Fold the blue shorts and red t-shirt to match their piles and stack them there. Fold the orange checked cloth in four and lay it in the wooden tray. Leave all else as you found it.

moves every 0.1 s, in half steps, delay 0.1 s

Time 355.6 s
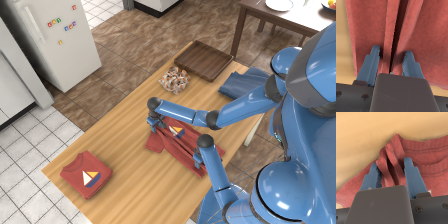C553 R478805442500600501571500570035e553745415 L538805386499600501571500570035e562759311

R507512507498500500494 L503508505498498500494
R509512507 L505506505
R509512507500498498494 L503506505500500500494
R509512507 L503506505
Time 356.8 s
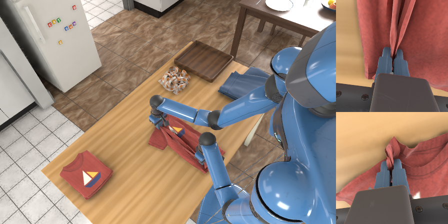C553 R481805445499600500571500571008e555746416 L540805388499600500571500570007e562758312

R506512503
hold
L500506500
hold
L500508500
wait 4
L500506500
hold
hold
L500508500
hold
hold
R504514503
L500506500
R504512503
L500508500
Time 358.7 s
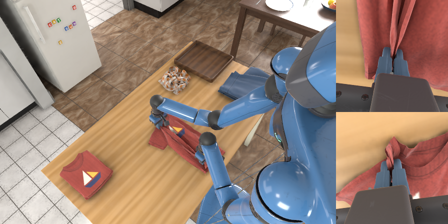C553 R481805445500600500571500571008e555746416 L541805389499600501571500570007e562758313

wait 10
L500506500
hold
L500508500
hold
hold
hold
hold
hold
hold
hold
hold
hold
L500506500
hold
L500508500
hold
hold
hold
hold
hold
hold
hold
hold
hold
L500506500
hold
hold
R506510503503500496500 L500504500501500494500
R508508503505500495500 L502502500505500491500
R508502503505500493500 L502496502510500487500
R510496503507502491500 L502492502512500486500
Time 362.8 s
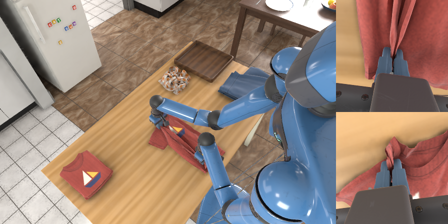C553 R481805445501600502571498570008e555746416 L541805389503600502571496570007e562759312

R509492505509502491500 L503490505514500486500
R509486505511500492500 L505488505516500486500
R509484507513498494500 L507486505516500486500
R511482510513498494500 L507486507516500486500
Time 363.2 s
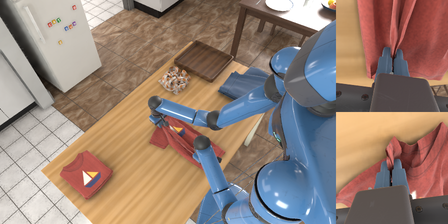C553 R483803447508599508571489569008e554746415 L541803390513598513570481569007e562759309

R514484512513500494500 L509488509516500486500
R516482514515500494500 L511488510516498488500
R516482514515498494500 L513488510516498488500
R516482516517496496500 L512486512518500486500
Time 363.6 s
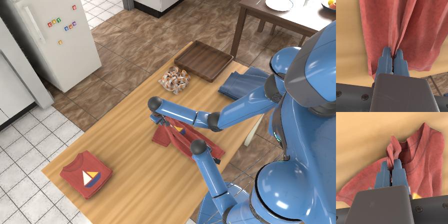C553 R486799449512598519570478568008e555747413 L543800391523594525567466566007e563759305

R518482517517498496500 L512486512516500486500
R518480517515498494500 L512486512516498486500
R518478519515498494500 L510486512516498486500
R518478517517498494500 L510486512516500486500
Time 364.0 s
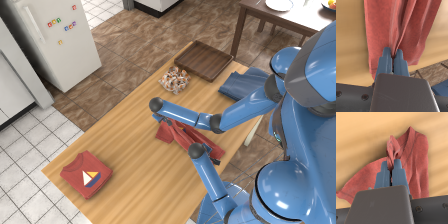C553 R490795453515594530568468566008e557748411 L546797394532587537562451561007e563760303

R518478517517496494500 L512484512516500486500
R516478516515496492500 L512484512516498486500
R516478516515498492500 L511484510516498486500
R516476516515498492500 L509482509516500486500
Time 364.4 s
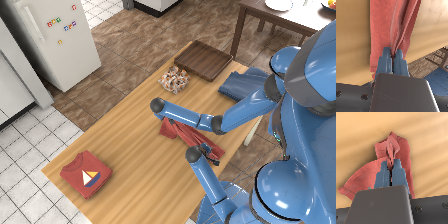C553 R494790457518589542564457564008e559749410 L548793397541578547556438555007e564760301

R518474515515498492500 L509480509516500486500
R518474517518498490500 L511480510514500486500
R518474517518496490500 L511480510514500486500
R518472517516496490500 L511480510516498484500
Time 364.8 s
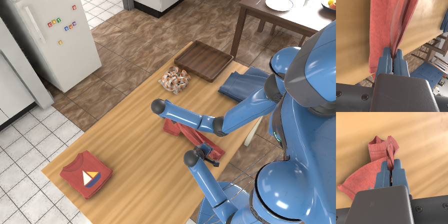C553 R498784460523582553560446559008e560750409 L551789399549567556548426547007e565760299

R520470517516496488500 L511480510516498484500
R518470517518496490500 L511480510514500486500
R514478514513498492500 L509482507512500490500
R510484512509500493500 L505486505509500491500
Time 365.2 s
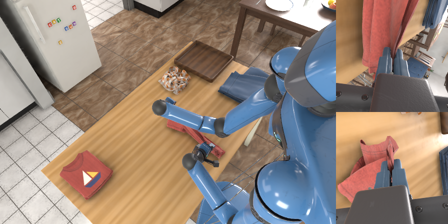C553 R502778464527573563554434553008e562751408 L553784401555554563539416538007e565760298

R507490507
R502496500502500498500
R500500500
R500500500
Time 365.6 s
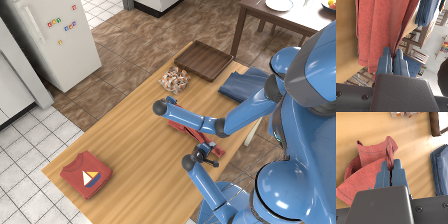C553 R503776466529569566551431550008e562751408 L554783402557550565536413535007e565760298

hold
hold
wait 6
R500492500504498499500 L502498500500500498500
R500486500508496497500 L502496500502500498500
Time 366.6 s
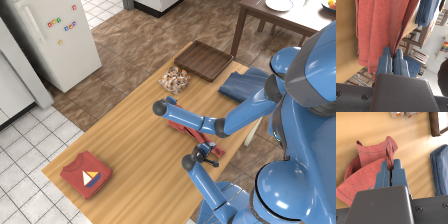C553 R503776466529569566551430550008e562751408 L554783402557550565536413535007e565760298

R500478500511494493500 L500494500505500497500
R500474500515494492500 L500494500505498495500
R498476498515494492500 L500494500505498495500
R498480500516494490500 L500496500505500497500
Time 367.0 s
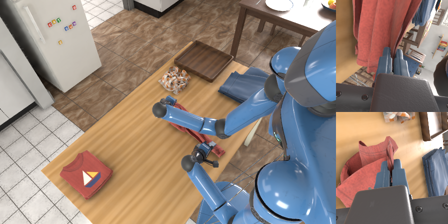C553 R503771466529562573547424546008e563752406 L554782402558546567533412533007e566760298

R498486500514496488500 L500498500505500497500
R498490500514498488500 L500496500505500495500
R500492500514500488500 L500498500505500495500
R500494500514500488500 L500498500505500495500
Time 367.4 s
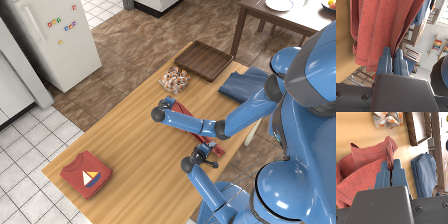C553 R503768465531551580538416539008e562751405 L554781402560542568530409530007e566760297

R500494500514498488500 L500498498505500497500
R500496498514498488500 L502498498505500497500
R500496498514498486500 L502500500505500495500
R498496500514500486500 L500500500
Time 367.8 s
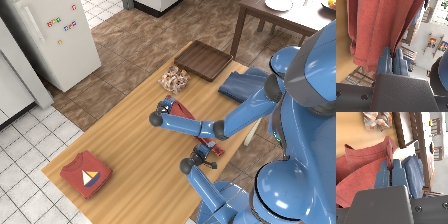C553 R503767465535539585530409530008e561751404 L554781402561538570527407526007e566760297

R498498500512500490500 L500498500503500496500
R500500500507498493500 L500498500503500496500
hold
hold
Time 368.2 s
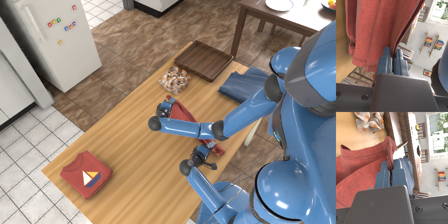C553 R502767465538529588522405522008e560750403 L554781402562534571524406524007e566760297

R500498500
hold
hold
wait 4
R495500495 L498502498
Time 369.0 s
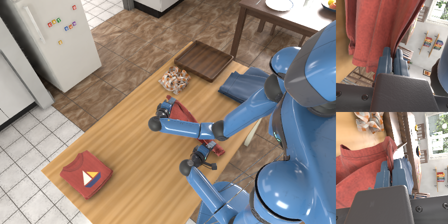C553 R502767465537529588522405522008e560750403 L554781402562534571524406524007e566760297

R490502488 L497504495
R482506483502502500500 L497506493
R479510479 L495508491
R479512479 L493510491
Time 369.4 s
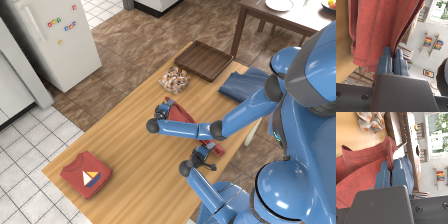C553 R500768462538528588522405521008e557749403 L553782401562534571524406524007e566760297

R480516481 L493510491
R482520483 L493512491
R484522484 L493512491500502500500
R484524486 L491512491
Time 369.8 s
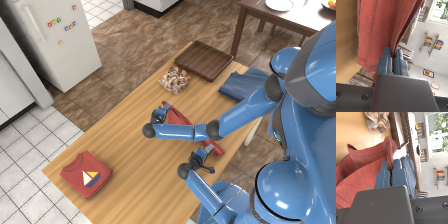C553 R495772458538528588522405521008e552746401 L551784399562534571524406524007e566760296

R484526486 L491514491500502500500
R486528486 L491514491500502500500
R486526488 L491514491500502500500
R486526488498500502500 L493514491
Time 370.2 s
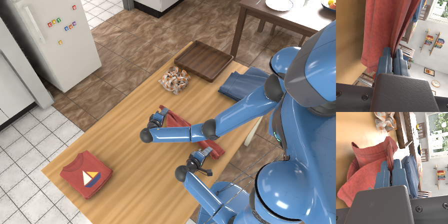C553 R492778455538528588522405521008e548743400 L549787397563534570524406524007e566760297

R486528488 L491514491498502500500
R486528488 L492516489
R486530488498500502500 L492516489500502500500
R485528490495498503500 L492518489
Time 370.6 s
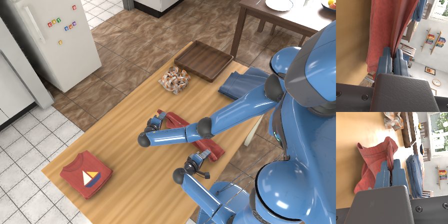C553 R488784452538529588523405522008e541738399 L547791395564534569525406524007e565760298

R486528488493498507500 L492518489498502502500
R486530488493498509500 L492518489495502503500
R486530488491498509500 L492518489493502505500
R484530488488498510500 L492518487493502505500
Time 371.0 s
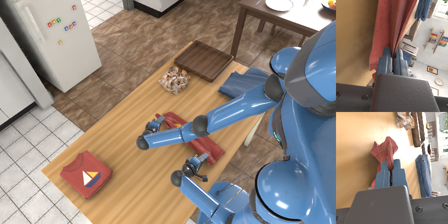C553 R485791450536535587527407526008e535733398 L545795392564537567527407526007e564760298

R484528488488498512500 L492518487493502505500
R484528486488500514500 L490516486491502509500
R484526486486500514500 L490516486488502510500
R487520490486500512500 L493512489491502509500
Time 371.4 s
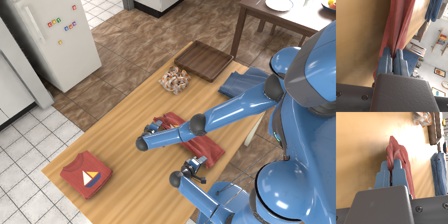C553 R482798446531546583536413535008e532729398 L543799389563545563532411531007e564760299

R493516493491500509500 L495508491493502505500
R494506497495500505500 L499504496495500503500
hold
hold
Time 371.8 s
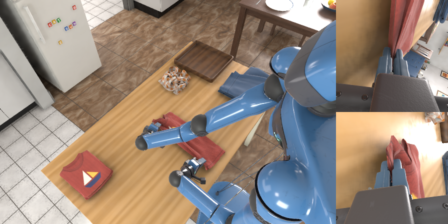C553 R480800445529553580541418540008e533731398 L542801388561550561536413535007e564760298

hold
hold
R502496502500498500504 L502496500500500500505
R503494505500498500516 L504492503500502500516
R505492505 L505490505
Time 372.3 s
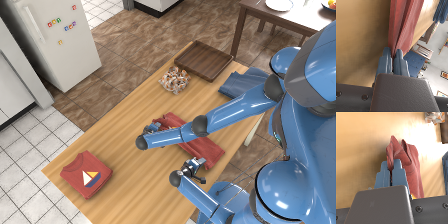C553 R480800445528553580540418540009e535732398 L542800388561550561536413535007e564760298

R507490505500500502518 L505490505500500498525
R505490505 L503490505
R505492505500500500512 L504490503500500500511
R505492505 L504490503
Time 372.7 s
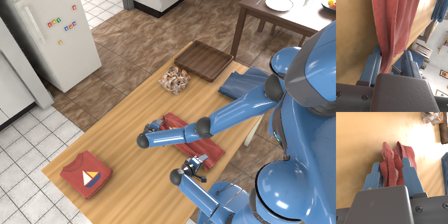C553 R481798447527553580541418540041e539737399 L543798389562550561535413535042e564760298

R505492505 L503492505
L504494503
hold
hold
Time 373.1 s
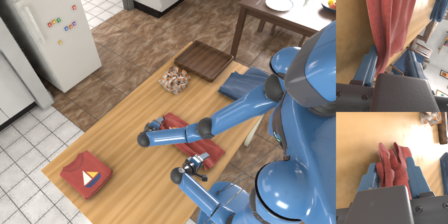C553 R482797447527553580541418540046e541738399 L544797390562550561536413535046e564760298

L498500500
R497498493 L495500495
R492498489 L491500491
R486500482498498502500 L488498484498500502500
R485500478 L482498481
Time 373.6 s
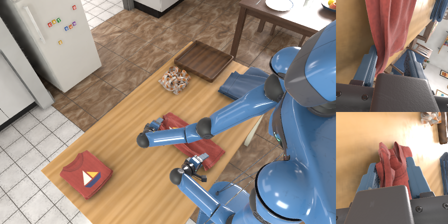C553 R481797446528553580541418540046e540737398 L543797389562550561536413535046e564760298

R485498478498500502500 L480498481498500502500
R485496478497500504500 L480498481497500504500
R485496478495500503500 L480496483495500503500
R487496478495500505500 L480496483495500505500
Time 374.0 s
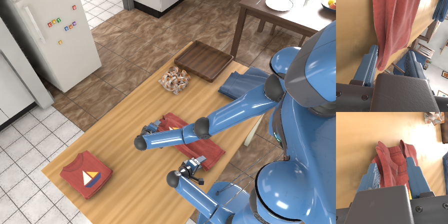C553 R478796441526555579542420542046e537734396 L538796384561552560537415536046e564760298

R487492476495500507500 L480492485495498507500
R489490476493500507500 L480490487493498507500
R489486476493498509500 L479488489493498509500
R491486479493498509500 L479486491492498511500
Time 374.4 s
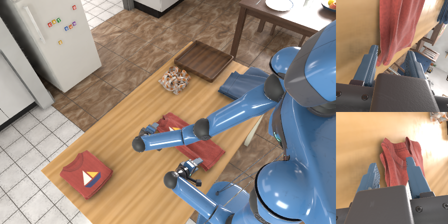C553 R475795436523560577546424546046e537734395 L534795381558557558541418541046e563760298

R494488483493500507500 L483488492495498509500
R496490487495500505500 L487492494495498505500
R499494494497500504500 L492496497
R500498498 L498498500500500502500
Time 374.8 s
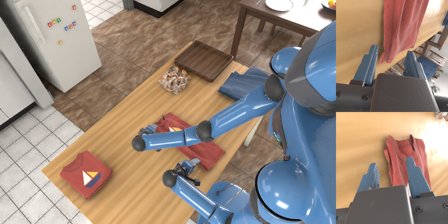C553 R473792432519565574550429550046e540737394 L530792379553564556545423545046e563760299

hold
hold
R505498505 L501498504
R509496509498502498503 L503498510498502500500
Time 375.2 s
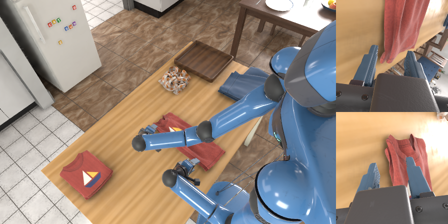C553 R473792432518565573550430550046e540738394 L529792379552564556546423545046e563760299

R514494514494506497500 L504500517496502501500
R516492516492506497500 L505502521496502501500
R520494519492506497500 L507502521496502501500
R520496519494508497500 L507502521496502501500
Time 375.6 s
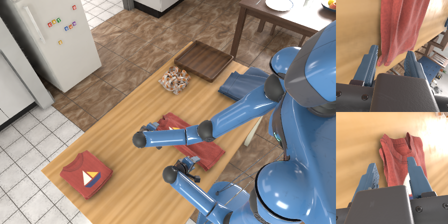C553 R476791434522568570551431551049e542739396 L530792382553566554547425546046e561760300

R520498519494508497500 L507502521495502503500
R517500521492508497500 L509502521497500504500
R517504521490508497500 L511504522497500504500
R517504521488508496500 L511506522495500505500
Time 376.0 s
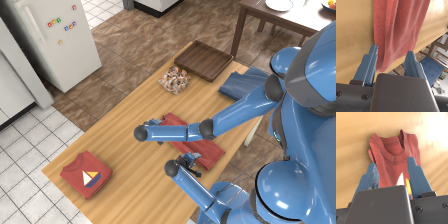C553 R480790439527571565552432552049e543740399 L532793387552568551549427548046e560760303

R518508519490508499500 L511508520495500505500
R516512516492506499500 L510510518
R512516512494504497500 L510512516498500502500
R507518507496504497500 L508514513
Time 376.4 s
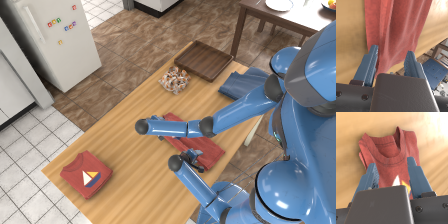C553 R484792443532575558554435554049e544741403 L534795392550572549551430550046e559759304

R503518505 L505514509
R502514502 L503510505
R500508500 L502504502
hold
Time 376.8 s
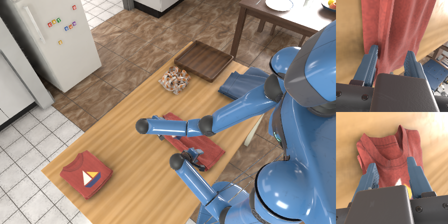C553 R485796444534575556554436554049e544740404 L536798394549572548552431551046e559759305

L500500500
hold
hold
R502502500
R502504500 L500502500
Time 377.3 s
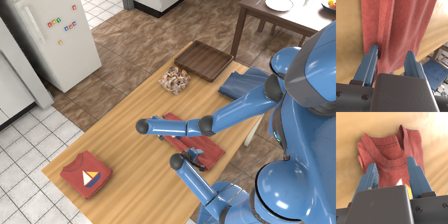C553 R485797444534576556554436554049e543740404 L536798394549572548552431551046e559759305

R500504500
R500504500 L500502500
R500506500
hold
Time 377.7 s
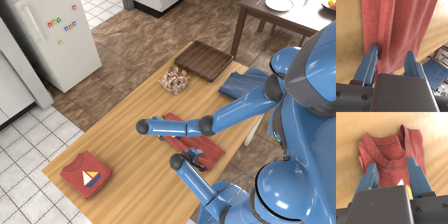C553 R485798444534576556554436554049e543740404 L536799394549572548552431551046e559759305

L500502500
R500502500
R498504498 L498502498
R497504495 L497502495
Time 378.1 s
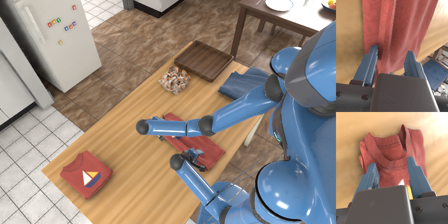C553 R485798444534576556554436554049e543740404 L536799394549572548552431551046e559759305

R495504493 L497502495
R493504493 L495502495
R493504493 L495502495
R495504493 L495502495
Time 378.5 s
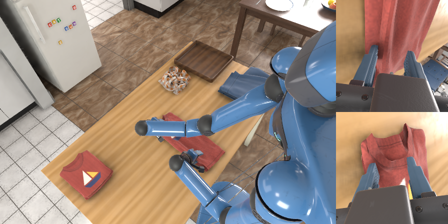C553 R483798443534575556554436554049e542739403 L535799393549572549552431551046e559759305

R495504495 L495504495
R493504495 L495504495
R493504493 L495502495
R493504493 L495504495
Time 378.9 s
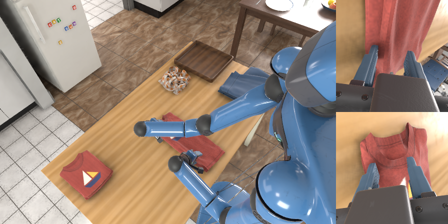C553 R482798442534575556554436554049e540737403 L534799392549572549552431550045e559759305

R493506495 L495504495
R493504495 L495502495
R495504495 L495502495
L496504497
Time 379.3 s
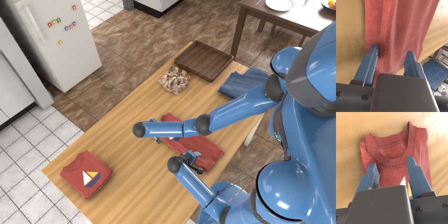C553 R481798440534575556554436554049e538736402 L533799391549572549552431550045e559759305

hold
hold
R500490498 L498490498
R498478498498500500504 L495476495
R502470502496496499500 L491470495501500504500
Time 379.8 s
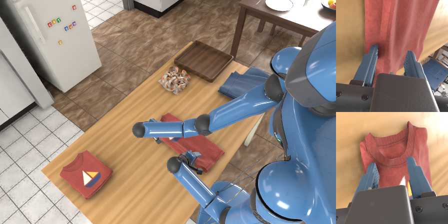C553 R481797440534576556554436554049e539736402 L532799391549572549552431551046e559759304

R509464507492492501507 L491470495502500512507
R516468512486486500500 L489472492501500518500
R522472517482480501506 L487474492501502524514
R525476520480476501500 L487480494500504528500
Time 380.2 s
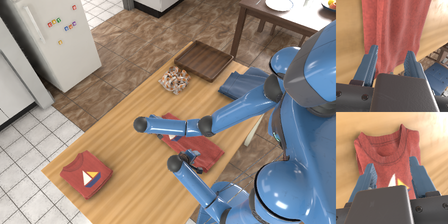C553 R482790441530579553551440562056e544741403 L530792389543576549557435550051e560759303

R527480520478474501505 L486484496499506532507
R527486522477472503500 L484488496499510532500
R529490520479472503505 L484490496500512530506
R530494518482474501500 L486492500496514528500
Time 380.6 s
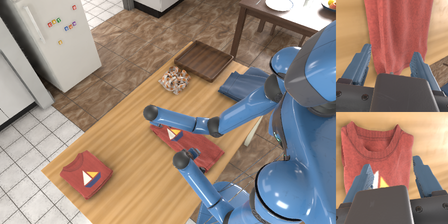C553 R488786446518588543537453580067e555748406 L527788388527584548573450546067e562760302

R528496516484476500505 L488494502495516523505
R530500516484476500500 L485496504495516521500
R534502515486476500506 L485498504493518521506
R538502514488474500500 L485496506491520521500
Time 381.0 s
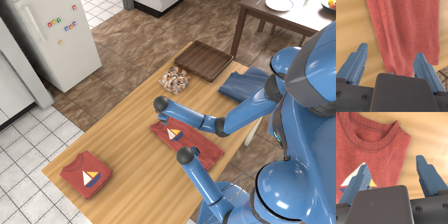C553 R495785450509594533520465592077e563751409 L523787388515589543586467538078e561760303

R540500514488474500505 L483496508491522519504
R541500512488474500500 L483498508491524519500
R541502508488474500504 L480498509491524519504
R542504504490474501500 L480498509491524519500
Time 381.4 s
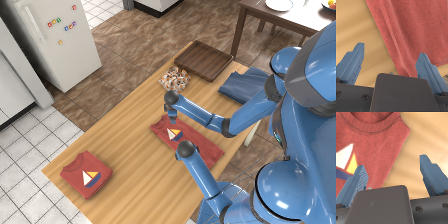C553 R503785453503597525501475597088e572755410 L520787390507593535596483524088e558759308

R540504502492474503500 L482498512491526519500
R537502497492474503500 L482498512492526517500
R533502493492474501500 L482498514492526515500
R528504488494476499500 L484500514490526515500
